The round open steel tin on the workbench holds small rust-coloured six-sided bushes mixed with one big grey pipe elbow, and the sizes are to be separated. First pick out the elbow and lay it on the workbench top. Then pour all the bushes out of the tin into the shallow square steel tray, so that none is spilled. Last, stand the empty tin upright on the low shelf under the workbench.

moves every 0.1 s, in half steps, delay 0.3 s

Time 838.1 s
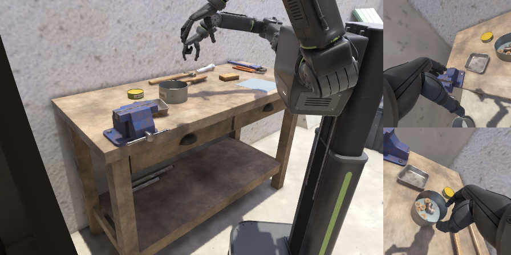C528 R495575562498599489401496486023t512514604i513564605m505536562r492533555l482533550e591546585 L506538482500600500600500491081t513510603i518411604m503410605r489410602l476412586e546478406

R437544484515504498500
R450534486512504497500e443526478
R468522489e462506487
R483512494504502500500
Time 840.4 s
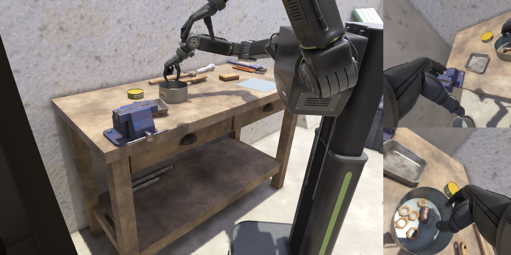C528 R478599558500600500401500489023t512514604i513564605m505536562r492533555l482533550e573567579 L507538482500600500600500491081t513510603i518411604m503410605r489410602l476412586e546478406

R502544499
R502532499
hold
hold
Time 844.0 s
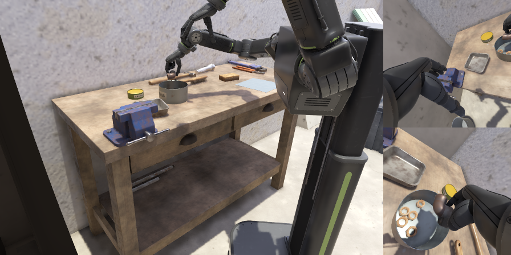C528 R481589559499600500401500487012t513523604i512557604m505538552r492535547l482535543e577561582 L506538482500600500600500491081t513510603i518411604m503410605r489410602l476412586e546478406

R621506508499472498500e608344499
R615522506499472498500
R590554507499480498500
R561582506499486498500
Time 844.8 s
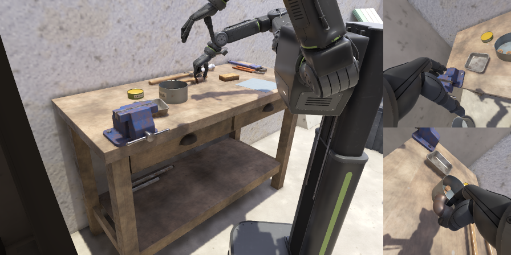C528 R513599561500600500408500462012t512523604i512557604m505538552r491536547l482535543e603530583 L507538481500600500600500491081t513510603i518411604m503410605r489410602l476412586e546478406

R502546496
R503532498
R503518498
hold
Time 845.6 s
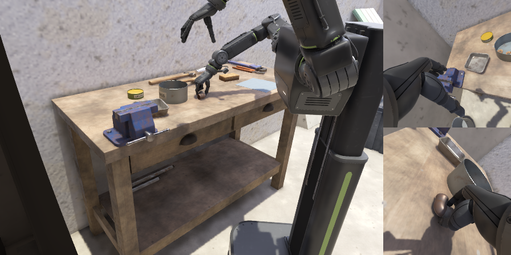C528 R515616561500600500408500461012t512523604i512557604m505538552r491536547l482535543e599536584 L507538482500600500600500491081t513510603i518411604m503410605r489410602l476412586e546478406

Rt500499500i500501500
Rt500499500i499501500
Rt500499500i499502500
Rt500498500i500502500
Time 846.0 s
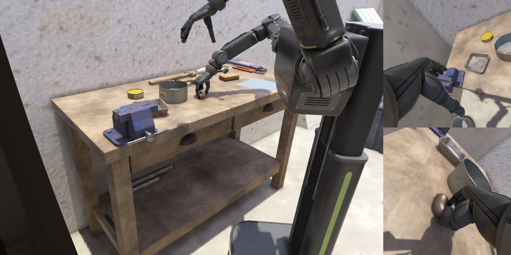C528 R515616561500600500408500461014t512522604i513559605m505538552r491536547l482535543e599536584 L507538482500600500600500491081t513510603i518411604m503410605r489410602l476412586e546478406

Rt500494500i500505500m500500502r500499501l500500501
Rt501493500i501506500m500499505r500498503
Rr500499505l501498504
Ri500500501m500500505l501497504
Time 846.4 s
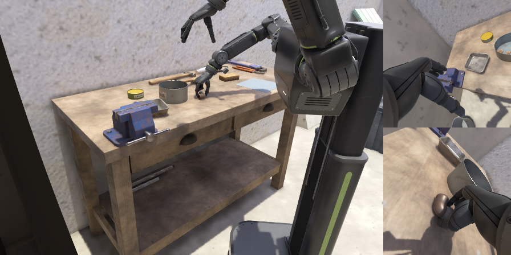C528 R515616561500600500408500461019t512519604i512562605m505538553r491535547l481535543e599536584 L507538482500600500600500491081t513510603i518411604m503410605r489410602l476412586e546478406

R501496497t500499500m500500505r500500502l501499504
R501486497i500499500r500500502l500500503
R501472497m500499503
R502452499r500500502
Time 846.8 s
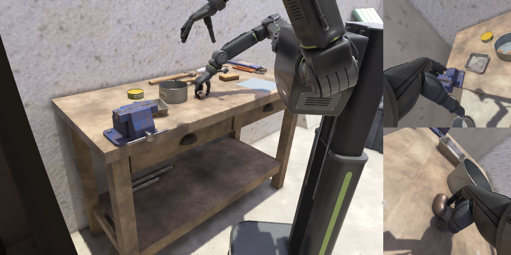C528 R515616561500600500408500461025t513514604i512565605m505537559r491534552l482533547e599536584 L507538482500600500600500491081t513510603i518411604m503410605r489410602l476412586e546478406

R501434497r500500502l500500501
R502422499
R502420496
R502426496
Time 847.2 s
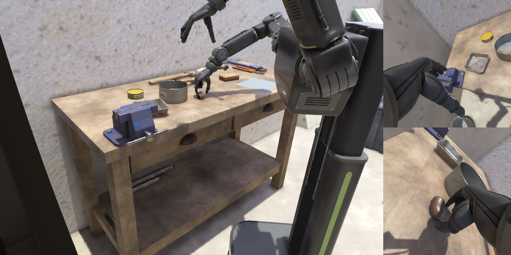C528 R514609562500600500408500461025t513513604i513565605m505536562r491534554l482533549e601533584 L506538482500600500600500491081t513510603i518411604m503410605r489410602l476412586e546478406

R502436496
R501458497
hold
hold
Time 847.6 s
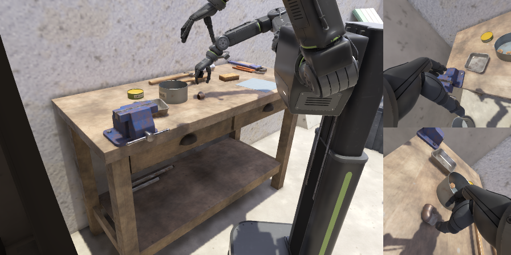C528 R515596561500600500408500461025t513513604i513565605m505536562r491534555l482533550e605528582 L507538482500600500600500491081t513510603i518411604m503410605r489410602l476412586e546478406

hold
hold
Rt500498501i500504501m500500504r500499501
Rt500490501i502512501m499502517r500498511l501498505
Rt500482500i504518500m498519535r499508532l501500522
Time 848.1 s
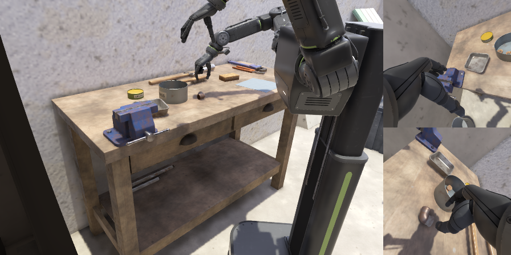C528 R514594561500600500408500461025t513513604i513565605m505536562r491534555l482533550e605527582 L506538482500600500600500491081t513510603i518411604m503410605r489410602l476412586e546478406

Rt500480498i504516499m498546536r498538545l498520538
Rt500486498i503512498m499545523r498552534l493550531
Rm500530508r499542513l494552512
Rm500515500r500523499
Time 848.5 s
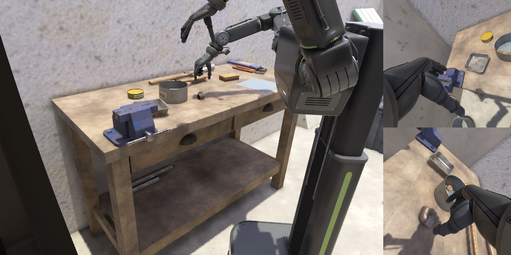C528 R514594561500600500408500461060t513497605i516583606m503555599r490543590l482534575e605527582 L507538482500600500600500491081t513510603i518411604m503410605r489410602l476412586e546478406

Rr500511498l500513495
Rt500504501i500498501m500502499r500502499l500497501
R489492502501496502500t500510501i500490501m500493500r500493500l500493503
R472486503501488502500t500515501i500485501m500488500r500489500l500494503
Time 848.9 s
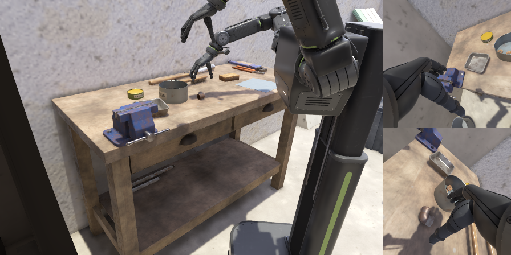C528 R514594561500600500408500461081t513490603i517589604m503588606r489588603l476586587e605527582 L507538482500600500600500491081t513510603i518411604m503410605r489410602l476412586e546478406

R447480508500480500500t500512500i500488500m500488500r500489500l500494503
R427480511500472500500t500511500i500490500m500489500r500489500l501490502
R419486513500470500500t500512500i500489500m500488500r500489500l501486501
R421492512501470502500t500513500i500489500m500488500r500489500l500488500
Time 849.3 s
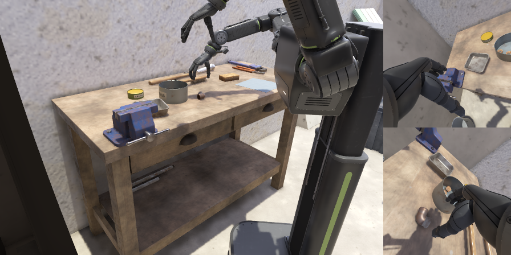C528 R510592562500600500410500456060t513504605i517575605m503577605r489578602l476579590e602532584 L507538481500600500600500491081t513510603i518411604m503410605r489410602l476412586e546478406

R432498510501476502500t500506500m500488500r500489500l500496500
R446502507501480502500t500504499i500498499m500499499r500493500l500497500
R465502504500486500500t500498500i500499500m500499500r500498500l500499500
R484500500t500501500m500499500r500498500l500497500
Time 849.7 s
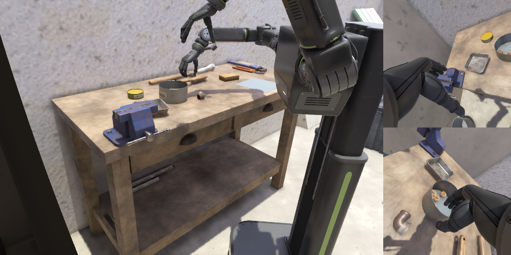C528 R496591565500600500419500441033t513517605i517562606m503563606r489564603l477564592e588551585 L506538482500600500600500491081t513510603i518411604m503410605r489410602l476412586e546478406

Rt500507499i500496500m500496500
R501498497t500501500i500499500m500499500l500499500
Rt500502500i500498500m500499500l500499500
Rt500498500
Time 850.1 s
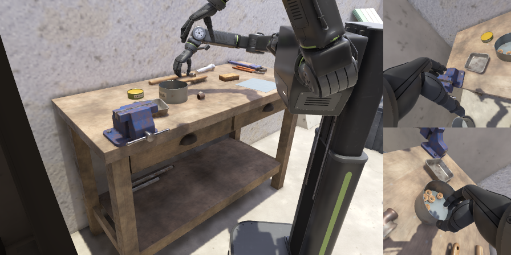C528 R492591566500600499423500436029t513519604i517561605m503561605r489560603l477562592e581557583 L506538482500600500600500491081t513510603i518411604m503410605r489410602l476412586e546478406

R502512499t500505499i500497499m500498499
R502530499t500500501i500499500m500499500
R503552498t500499500
R503566498
R502568499t500499500
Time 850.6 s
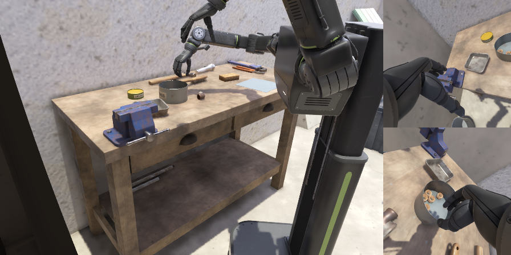C528 R491592566500600499423500436024t513522604i517558605m503559605r489559602l477561592e581558583 L506538482500600500600500491081t513510603i518411604m503410605r489410602l476412586e546478406

R502562499
R502550499
R502538496
R502522496
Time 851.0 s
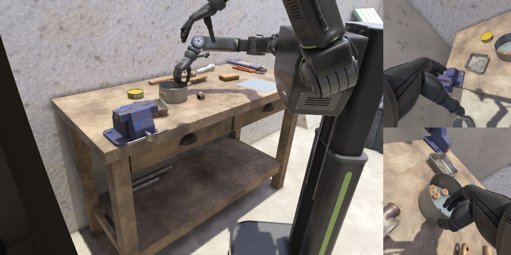C528 R492603566500600499423500436027t513520604i517558605m503559605r489559602l477561592e582560583 L507538482500600500600500491081t513510603i518411604m503410605r489410602l476412586e546478406

hold
hold
hold
Rt500501500i500499500m500499500r500498500l500499500
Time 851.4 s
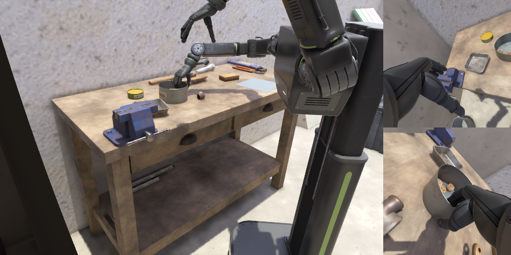C528 R492610566500600499423500436027t512520604i517558605m503559605r489559602l477561592e582562582 L507538482500600500600500491081t513510603i518411604m503410605r489410602l476412586e546478406

Rt500505500i500495500m500495500r500494500l500495500
hold
Rt500505500i500495500m500495500r500494500l500495500
Rt500504500i500495500m500495500r500494500l500495500
Rt500504500i500495500m500495500r500494500l500499500
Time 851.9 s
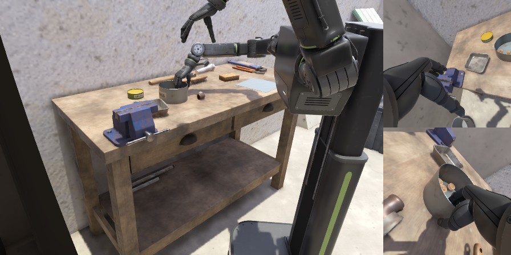C528 R492610566500600499423500436019t513523604i517555605m503555605r489554603l477557592e582562582 L507538482500600500600500491081t513510603i518411604m503410605r489410602l476412586e546478406

Rt500504500i500494500m500495500r500494499l500501500
Rt500505500i500494500m500495500
Rt500505500i500494500m500495500r500499499
Rt500500499i500495500m500495500
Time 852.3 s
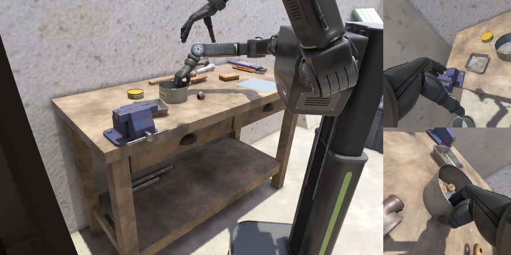C528 R492610566500600500423500436008t513528605i517549606m503549605r489548603l477555592e582562582 L506538482500600500600500491081t513510603i518411604m503410605r489410602l476412586e546478406

Rt501511496i500494497m500497498r501498499l500499500
Rt503527487i499486493m501494496r501496498l500498500
Rt506538477i499481488m501492494r501494498l500497500
R503494498501500502500t504532483i498485491m500495497r500496498
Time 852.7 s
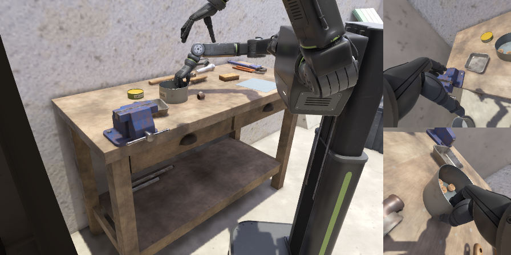C528 R492610566500600499423500436000t513530604i517542606m503543605r489548602l477556592e582562582 L507538482500600500600500491081t513510603i518411604m503410605r489410602l476412586e546478406

R503486498499500505500l500498499
R504474495495500508500t504532480i498480488m500493496r501495498l500497499
R506464494491500512500t505535477i497477487m501492496r501494498
R508456493489500516500t505536475i497476485m501491495
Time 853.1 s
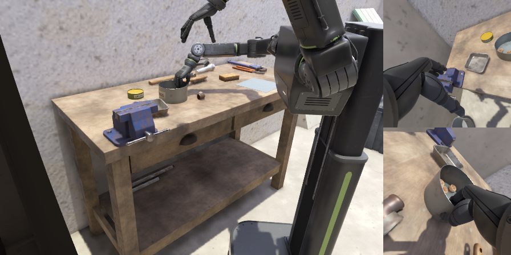C528 R492610566499600499423499436000t513534604i518544605m503543604r489547602l477553592e582561583 L506538482500600500600500491081t513510603i518411604m503410605r489410602l476412586e546478406

R510452494487500517500i498475484l501499500
R510452494487500517500i497474484r500495498l501499500
R509454495488500514500l500499500
R506468494493500511500
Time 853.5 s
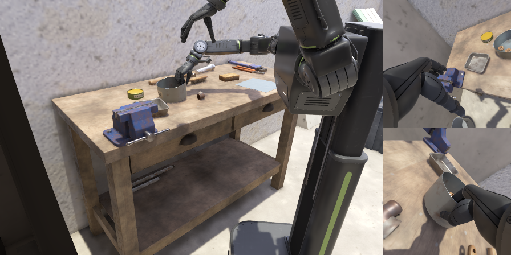C528 R492603565491599494424489436000t515535603i518545606m506543604r490545601l477551591e586557584 L506538482500600500600500491081t513510603i518411604m503410605r489410602l476412586e546478406

R504480495
hold
R502496499498500501500m498490495l501499500
hold
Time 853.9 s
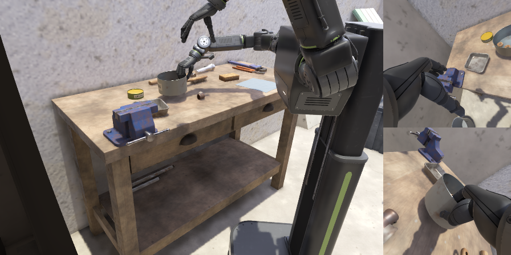C528 R493598564484598489425481437000t515535603i518545605m506543603r489545601l477550591e590552585 L507538482500600500600500491081t513510603i518411604m503410605r489410602l476412586e546478406

Rt502534477r501495498l501499500
R502496496i497473484m501492495
R498492489502498503500
R492486479508492505500
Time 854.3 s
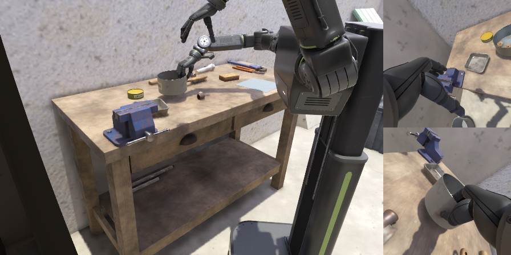C528 R493598564485598488425481437000t515535603i518545605m503542604r489544601l478550591e590552585 L506538482500600500600500491081t513510603i518411604m503410605r489410602l476412586e546478406

R477478469517486509500
R462472467524480509500m497491494l499499500
R447468466530476512500
R440466466533474513500
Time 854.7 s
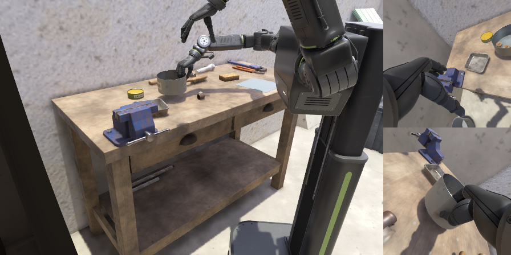C528 R491596562483598492427482434000t515535603i518545606m507542604r490544601l478550591e588554584 L507538482500600500600500491081t513510603i518411604m503410605r489410602l476412586e546478406

R439466464536474514500t501534477l501499500
R439466464536474514500
R442468465537472515500
R443468466537472515500
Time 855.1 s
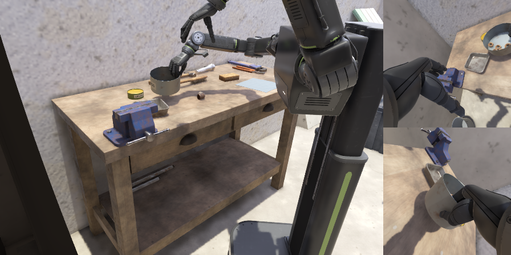C528 R481591557477597508439492421000t515535603i518545606m507542604r490544601l478549591e576563581 L506538482500600500600500491081t513510603i518411604m503410605r489410602l476412586e546478406

R445470465537472515500m498490494l501499499e431494473
R446472467536472514500e437482477
R448474468534472515500e441472479
R451476468534472515500t501534477i497473483m502494496l501500500e448474479
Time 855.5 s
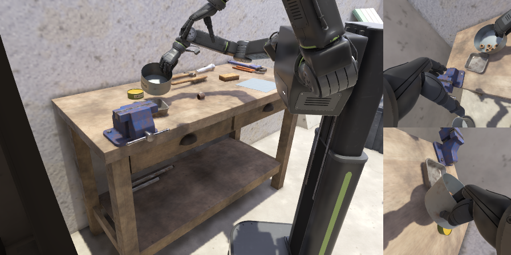C528 R470586552467591524454507412000t515535603i518545606m505542604r490544602l479549591e563565576 L506538482500600500600500491081t513510603i518411604m503410605r489410602l476412586e546478406

R454476469536472514500e451480476
R456478468537472515500e452482475
R459482471537472515500t501533478m501492495e460474480
R462486471537472515500
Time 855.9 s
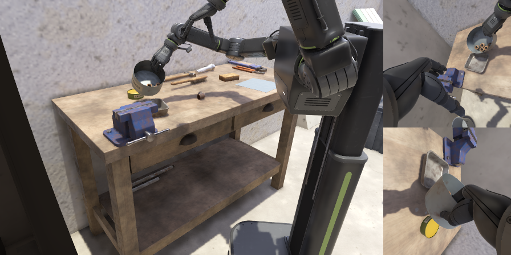C528 R461582548455582536468523408000t514535603i518545606m503542604r490545602l479550591e554561573 L506538482500600500600500491081t513510603i518411604m503410605r489410602l476412586e546478406

R466486474536474514500
R469488474536474514500
R474492476536476514500
R479494480533478513500
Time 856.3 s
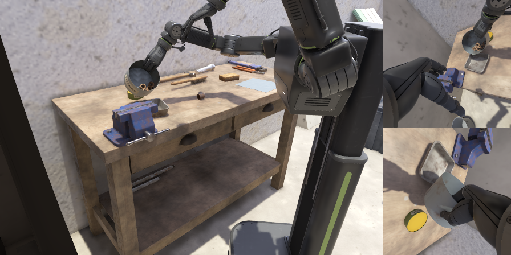C528 R453579543442568545480542411000t514535603i518545606m504543604r490545602l479550591e548557569 L506538482500600500600500491081t513510603i518411604m503410605r489410602l476412586e546478406

R485496483528482511500t500533478r501494497
R490496487522486510500
R497498490516490507500
hold
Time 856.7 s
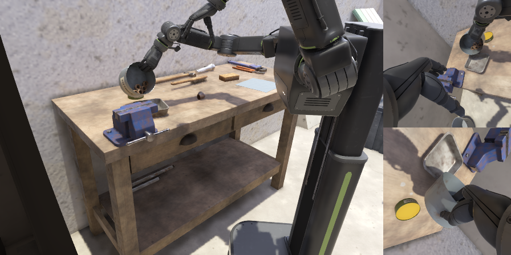C528 R448578540431554549488558419000t514535603i518545606m504543604r490545602l479550591e544557566 L506538482500600500600500491081t513510603i518411604m503410605r489410602l476412586e546478406

hold
hold
R505500492505500509500t500532479l500499499
R508502490514500515500
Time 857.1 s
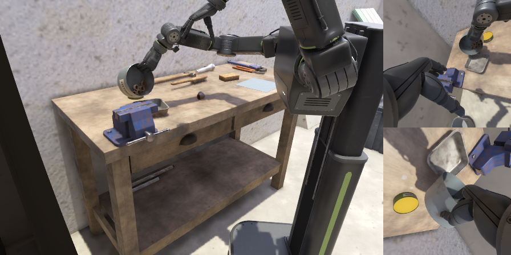C528 R447578540428549549490563423000t514535603i518545606m504543604r490545602l479551591e544557566 L506538482500600500600500491081t513510603i518411604m503410605r489410602l476412586e546478406

R512506486521502524500
R516506484526504529500
R517504481528506532500
R518504480530506531500
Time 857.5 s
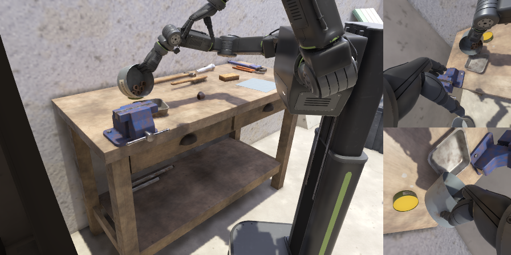C528 R448579539425540552485567428000t514535603i518545606m504543604r490545602l479551591e545558567 L506538482500600500600500491081t513510603i518411604m503410605r489410602l476412586e546478406

R517502481529508529500
R515502482526508529500
R514500480522508526500t499532479l499500500
R515502482521506524500
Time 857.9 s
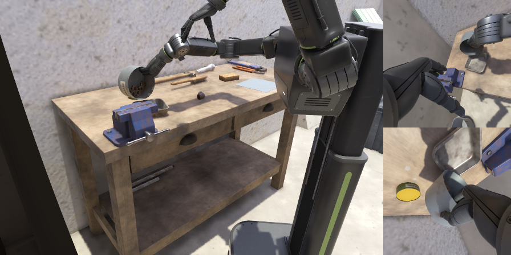C528 R450579536422516560470575441000t514535603i518545605m504543604r490546602l479551591e547562568 L506538482500600500600500491081t513510603i518411604m503410605r489410602l476412586e546478406

R515502482520506523500
R514502485520506523500
R516502484519506524500
R518504483519506524500
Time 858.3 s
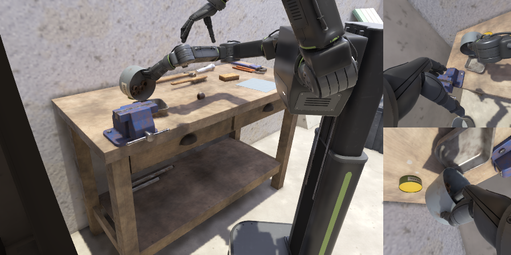C528 R452579534424497564457577453000t513534603i518544605m504543604r490546602l478551591e547565567 L506538482500600500600500491081t513510603i518411604m503410605r489410602l476412586e546478406

R519504482519506524500
R521502481519504521500t500533479i497475484l501499500
R521500481519504521500
R523498480520502523500
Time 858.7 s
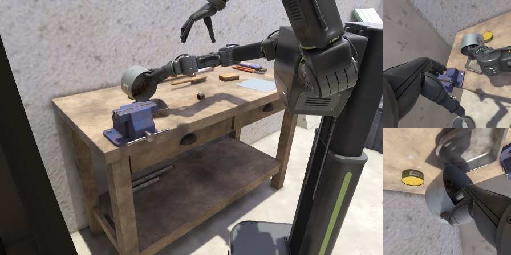C528 R455580531428479566445575463000t513534603i518544605m504543604r490546602l478551591e547569565 L506538482500600500600500491081t513510603i518411604m503410605r489410602l476412586e546478406

R523500480519502524500
R524500479519502524500
R523502477520502523500t501534479i497476486m500492496e509542483
R526502478520502523500e515552482
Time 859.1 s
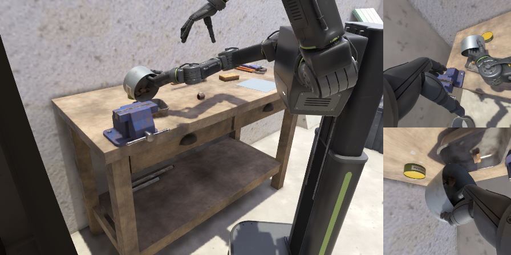C528 R458580528433462564435571473000t512533603i518543605m504543603r490547602l479551591e547573563 L506538482500600500600500491081t513510603i518411604m503410605r489410602l476412586e546478406

R523504480519500521500e517552481
R519504484515500517500t502535478i497476485m502493496l498501500e512538486
R512502488509500511500e508524490
hold
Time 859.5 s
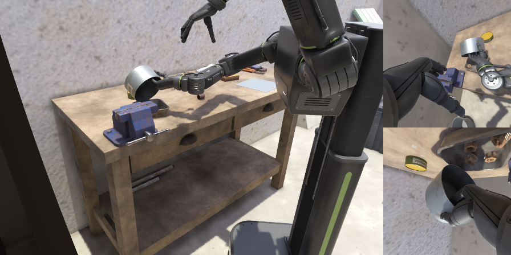C528 R462580524439447559426564481000t512533603i518543605m502542604r490546602l479550591e549580561 L507538482500600500600500491081t513510603i518411604m503410605r489410602l476412586e546478406

hold
hold
hold
R504494495497498502500
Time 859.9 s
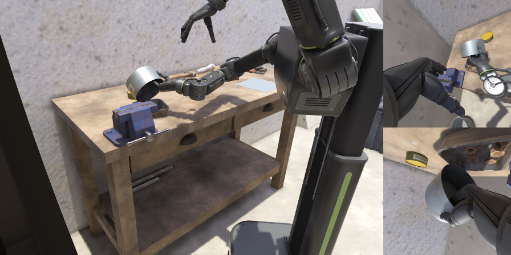C528 R464580523441442557423561483000t512533603i518543605m503542604r490546602l478551591e550583559 L506538482500600500600500491081t513510603i518411604m503410605r489410602l476412586e546478406

R507492491490494503500e506510499
R509488488482490506500e515520498
R511486484476488507500e520528495
R516482479471484510500e525530495
R518482475467482510500e528532493
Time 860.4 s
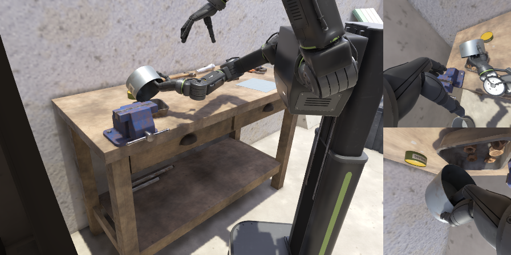C528 R464579523441443557423560480000t512533603i518543605m503542604r490546602l478551591e551585560 L506538482500600500600500491081t513510603i518411604m503410605r489410602l476412586e546478406

R521484476462480511500e532532495
R522486475459478510500e528524500
R523490477459476510500
R525492476459476510500
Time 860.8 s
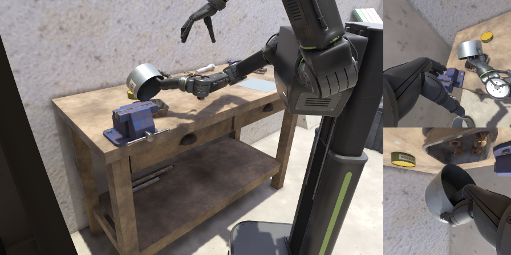C528 R466577519438451561423551463000t512533603i518543605m503542604r490546602l478551591e556590558 L507538482500600500600500491081t513510603i518411604m503410605r489410602l476412586e546478406

R525494476460476507500
R527496475459476506500
R528500477459476506500
R531502477459476506500
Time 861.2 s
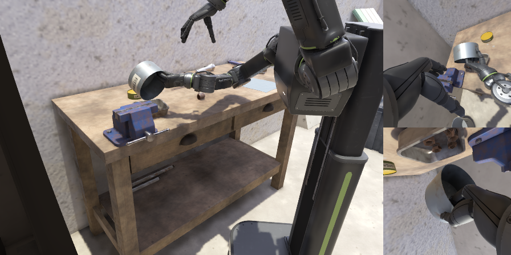C528 R470576516432463563427535441000t512533603i518543605m503542604r490546602l478552591e560592560 L507538482500600500600500491081t513510603i518411604m503410605r489410602l476412586e546478406

R532506476460476503500
R533508478460476503500
R536512479459476501500t503535478m502492495
R539516479459476501500
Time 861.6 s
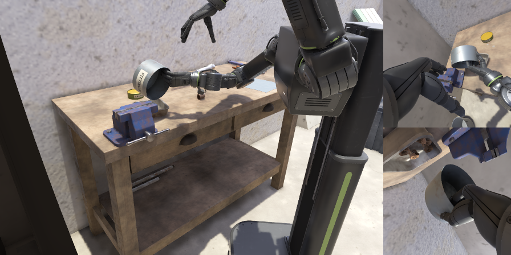C528 R474577512424476560436516425000t512533603i518543605m503542604r490546602l477552591e566593562 L507538482500600500600500491081t513510603i518411604m503410605r489410602l476412586e546478406

R542520477458474499500
R545524478460474498500m498493496
R548528479459476497500
R552532478459476497500e555500511
